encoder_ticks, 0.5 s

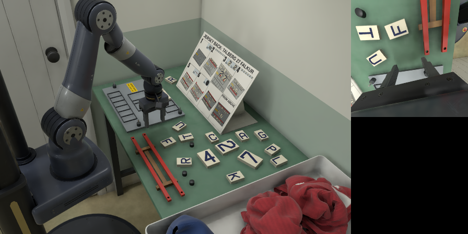R joints -1 33 107 1 41 98, 428 8 61, 0 1 -100, -99 14 0, 64. Torso joints 480. Base. Camera -221 -872 925, 52 60 -61, 76 -65 0
2038,2418,3262,2055,2511,3167,64,480,0,0,2048

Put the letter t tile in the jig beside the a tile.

2038,2418,3262,2055,2511,3167,64,480,20,0,2007
